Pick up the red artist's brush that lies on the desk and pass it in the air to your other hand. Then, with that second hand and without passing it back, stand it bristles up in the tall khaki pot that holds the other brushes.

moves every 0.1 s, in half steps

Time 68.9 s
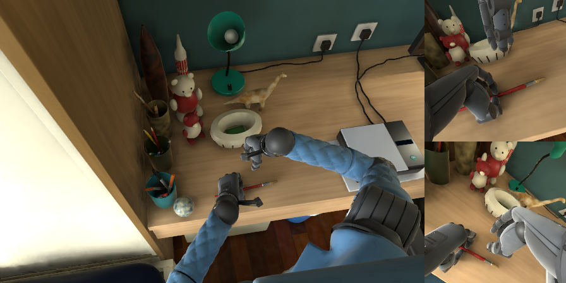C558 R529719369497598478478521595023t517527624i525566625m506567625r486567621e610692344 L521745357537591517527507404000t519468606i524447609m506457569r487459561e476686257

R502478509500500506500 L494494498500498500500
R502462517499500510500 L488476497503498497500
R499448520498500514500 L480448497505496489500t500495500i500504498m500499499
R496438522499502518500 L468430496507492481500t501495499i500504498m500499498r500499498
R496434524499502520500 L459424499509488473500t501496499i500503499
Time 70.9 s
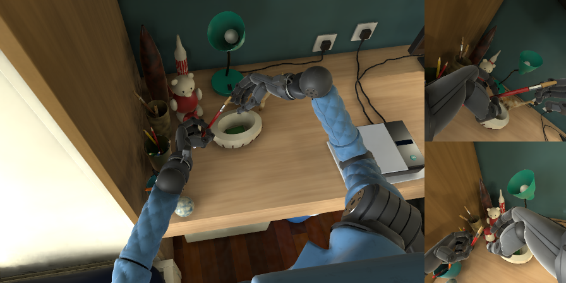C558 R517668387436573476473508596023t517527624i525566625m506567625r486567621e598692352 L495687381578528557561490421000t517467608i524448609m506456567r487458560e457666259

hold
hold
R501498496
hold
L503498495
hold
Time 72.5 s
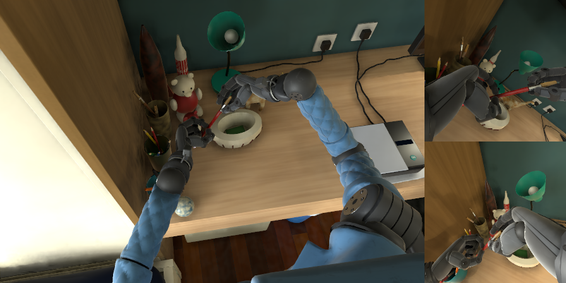C558 R507666385436573476473507596014t517532623i525563624m506563624r486563621e593689356 L495687381577528557561490422000t517467608i524448609m506456567r487458560e457667259

Rt500501501i500497501m500496501r500495500
Rt500501501r500494500
Rt500501501i500496500m500495500r501494500
Rt500503501i499494500m500494500r501494500
Rt500504501i499494500m500494500r500495500
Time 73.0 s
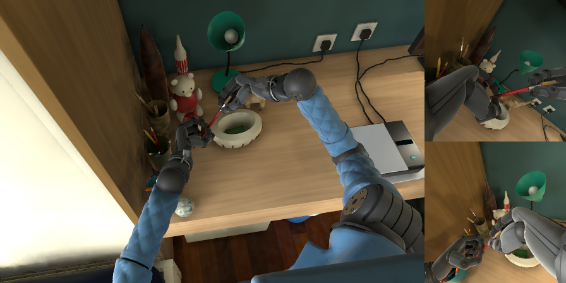C558 R507666385436573476473507596005t517535624i524557625m506557625r487554621e593689356 L495687381577528557561490422000t517467608i524448609m506456567r487458560e457667258

Rt500505500i499495500m500494500
Rt500503499i500498499m500499499r500496500
Rt500508497i500496498m500499498
Rt501512495i499493497m500498498
Rt501513495m500497498
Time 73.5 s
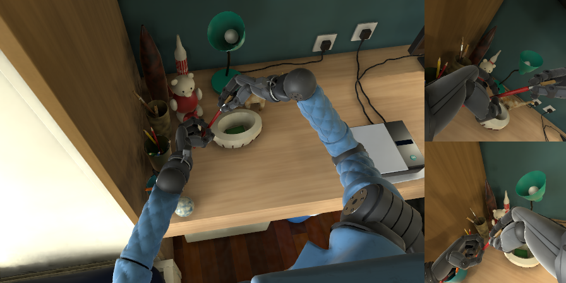C558 R507666385436573476473508596000t517539623i524554625m506555624r487549621e593689356 L495687381577528557561490422000t517467608i524448609m506456567r487458560e457667258

Ri499492497m500495498
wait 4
R501494496
hold
hold
hold
Lt501498499i500501499
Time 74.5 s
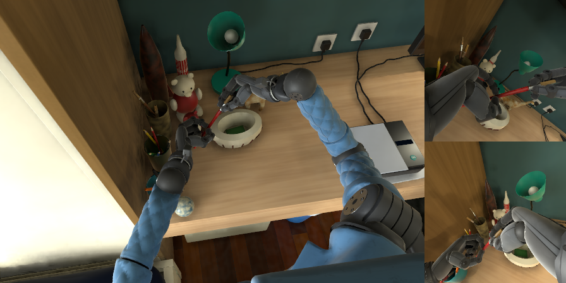C558 R507666385436573476473507596000t517539623i524554625m506554625r487549621e593689356 L495687381577528557561490422000t517467608i524448609m506456567r487458560e457667258

Lt499500500i500501500
Lt500501500i500499500
Lt500502500i500498500
Lt500503500i500497500
Lt500503500i500496500
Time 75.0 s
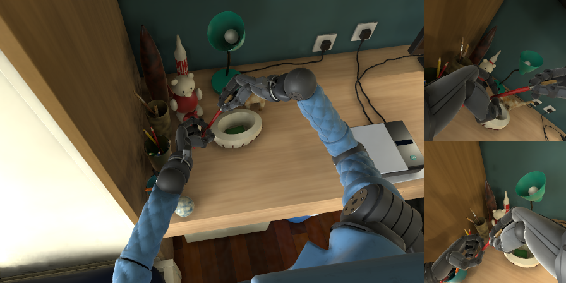C558 R507666385436573476473507596000t516539623i524554625m506554625r487549621e593689356 L495687381577528557561490422002t517470608i525446609m506456567r487458560e457667258

Lt500505501i501492500m500500503r500501502
Rt503511497 Lt500503500m500501505r500501504
Lm500500505r500501505
Lt500499500m500500504
R498494501t502509497i499493497m500496498 L497490489t500506501i501493500m500500503r500500503
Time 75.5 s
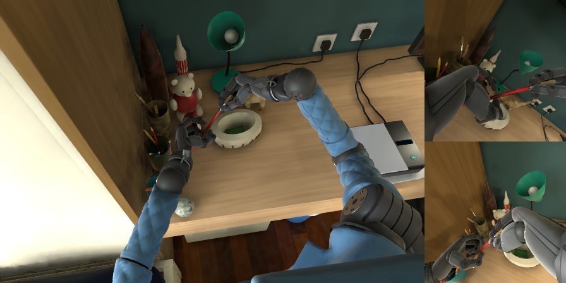C558 R507666385436573476473508596000t517539623i524554625m506554624r487549621e593689356 L495687381577528557561490422009t517473608i525438609m506456573r487460565e457667258

R489488510502500494500t502507498i500494498m500497499 L486480476t500511500i501488500
R478480519503500488500 L477470463t500513504i501484502
R469474529506500485500 L474462452t500511504i501488502e450492462
R462470540507500481500 L474454441t500506502e443484456
R454466548508500477500 L476450436t500502499i500497501e443486450
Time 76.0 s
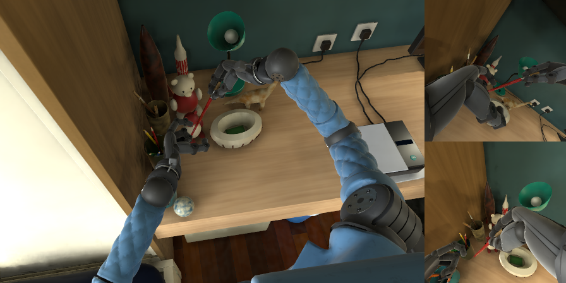C558 R499661394447582479474507596000t517539624i524554625m506554625r487549621e586678365 L488678369577528557562490422033t517488612i527421611m506456574r487459567e446667249

R443466551509498475500 L480450435e451488452
R437466551509498473500t502509497i499493497m500497498 L483454440e458486456
R436468547509500473500t502511496i499492497m500496498 L487458449e464484464
R438474539508500477500 L491466456e471486469
R444478531507498481500 L494476467e481488478
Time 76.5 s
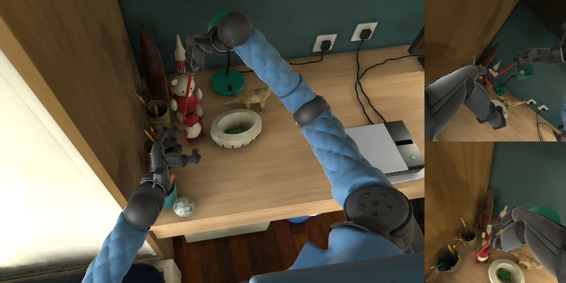C558 R483654408468594484474508596000t517539623i524554625m506554624r487549621e563661373 L483667356577528557562490422033t517487610i527420612m506456574r487459567e435664238

R454480525507498483500 L498486483
R469486515505500489500
R484494504
R497498497502500499500t501509497i499493497m500497498
R501498496502500501500t501507498i500494498m500497499
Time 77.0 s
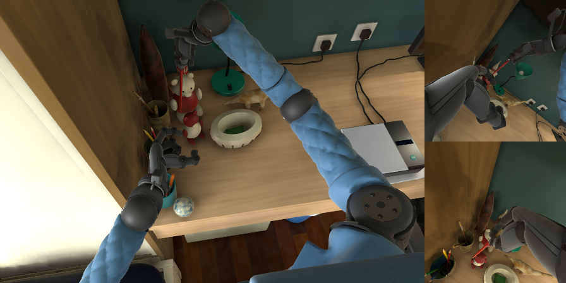C558 R478652411476596487474507596000t517539623i524554625m506554624r487549621e553654372 L483667355577528557561490422033t517487610i527420612m506456574r487459567e434663236

hold
R491498502502500501500
R475502510505500497500
R459506516507500496500
R451510520
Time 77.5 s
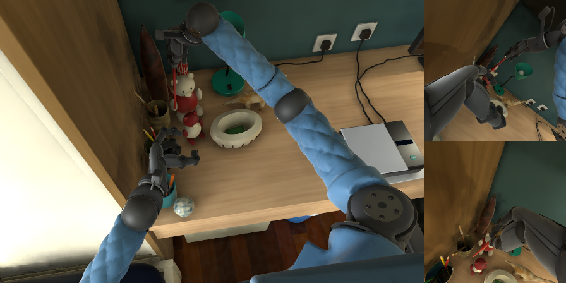C558 R471654415477597490474504597000t517538623i524554625m506553625r487549621e549652371 L483667355577528557561490422033t517487610i527420612m506456574r487459567e434663236

R451514522504500499500
R455520521t502510497i499493497m500497498
R460528516t502511496
R469538508502500499500i499492497
R479548501t502512496m500496498r500499500
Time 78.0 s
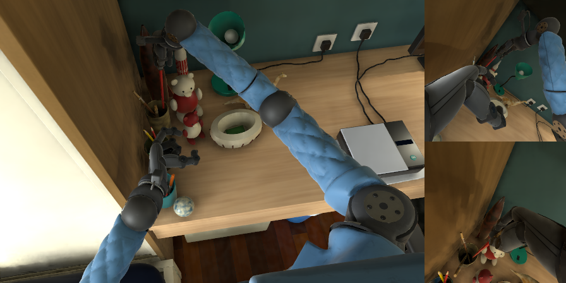C558 R460663420479597491474503597000t517539623i524554625m506554624r487549621e540651368 L483667355577528557561490422033t517487610i527420612m506456574r487459567e434663236

R489558493t502509497i499493497
R495568488t502507498i499494498m500497499
R495578488
R495584486
R493582486
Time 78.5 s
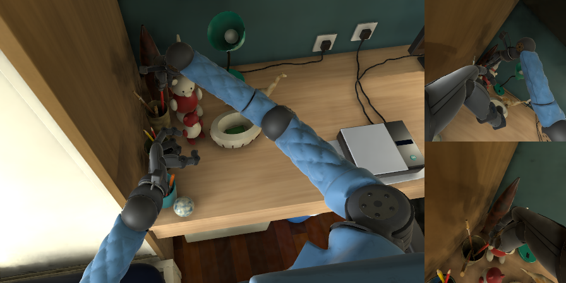C558 R458684418479597492474503597000t517538623i524554625m506553625r487548621e542663366 L483667355577528557561490422033t517487610i527420612m506456574r487459567e434663236

R495570488e506530491
R495558488
R498544491
R498534491
R500520494
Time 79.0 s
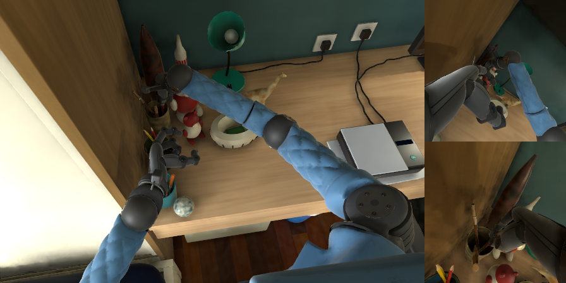C558 R457698416479597492474502597000t517538623i524554625m506553624r487548621e544670364 L483667355577528557561490422033t517487610i527420612m506456574r487459567e434663236

hold
Rt501509497i499493497
Rt501511497i499492497m500497499
Rt501512496m500496498
Rt501506498i500496498m500498499
Rt500499500i500499500m500499500
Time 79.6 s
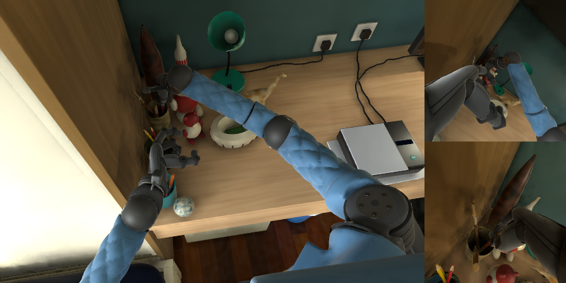C558 R457698416478597492474502597000t517539623i524553625m506553624r487548621e544670364 L483667355577528557561490422033t517487610i527420612m506456574r487459567e434663236

Ri500501500m500501500r500501500
Rt500498500i500502500m500502500r500502500
Rt500498500i500502500m500503500r500503500
Rt500497500i500503500m500504500r500504500
Rt500494500i501509500m500509500r499506499
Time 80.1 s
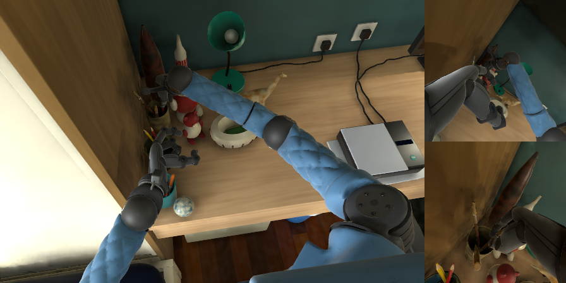C558 R457699416479597492474503597005t517535624i524556625m506556624r487551621e544670364 L483667355577528557561490422033t517487610i527420612m506456574r487459567e434663236

Rt500495500i501507500r499511500
Rt500497500m500505500r499510500
Ri500501500m500501500r499507500
R502484499t500498500i500502500m500502500r499506500
R504466499
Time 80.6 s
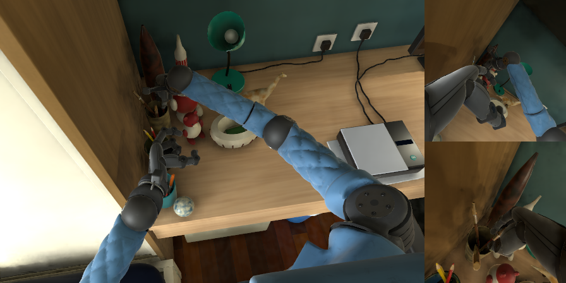C558 R457698416479597492474503597017t517530624i525563625m506564624r486563621e544670364 L483667355577528557561490422033t517487610i527420612m506456574r487459567e434663236

R511444499502500499500t500498500i500502500
R518430496505500497500
R527422491505500495500t500495500i500505500m500505500r500504500
R538420481508500492500t500490500i501510500m500510500r499510500
R542426474511500490500t500485500i501515500m500515500r499511500
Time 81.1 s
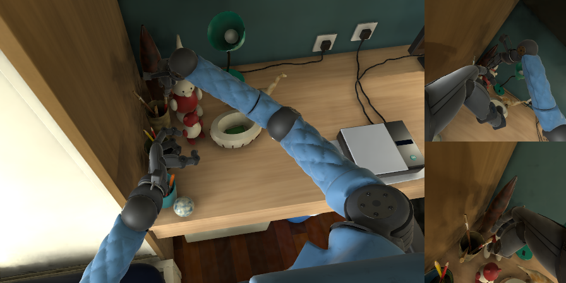C558 R463680415482598496474499597029t517524624i526570625m506570624r485570621e547664367 L483667355577528557561490422033t517487610i527420612m506456574r487459567e434663236

R543436470509498490500r499511500e519478515
R539450469508498492500e521482514
R534462472506500493500
R525474478503500495500
hold
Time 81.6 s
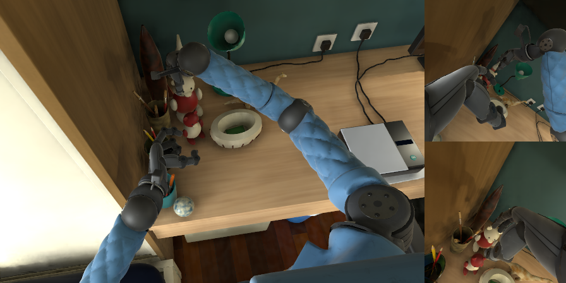C558 R473668408489599504474493596051t517513624i527581625m506581624r484581621e552661370 L483667355577528557561490422033t517487610i527420612m506456574r487459567e434663236

R502494494
hold
hold
hold
hold
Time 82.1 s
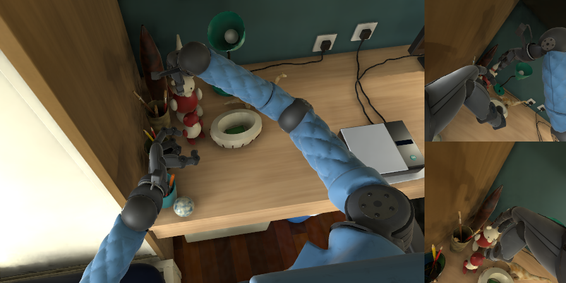C558 R473668408489599503473494596052t517513624i527581625m506581624r484581621e552661370 L483667355577528557561490422033t517487610i527420612m506456574r487459567e434663236

hold
hold
hold
hold
hold
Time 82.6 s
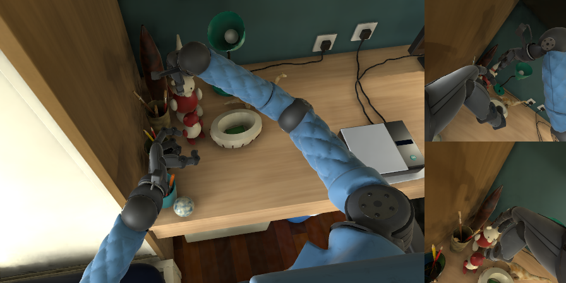C558 R473668408489599503473494596052t517513624i527581625m506581624r484581621e552661370 L483667355577528557561490422033t517487610i527420612m506456574r487459567e434663236

done
